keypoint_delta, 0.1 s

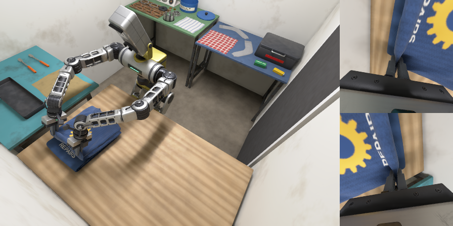R -586 952 532, -24 91 -35, -52 -42 -74, 8. L -417 952 412, -25 90 -35, 52 43 74, 8. Base. Camera 1841, 7 80 60, 100 -8 0

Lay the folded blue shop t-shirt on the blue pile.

R498502497498498497503502504 L497502497498498498503502504 B500500500
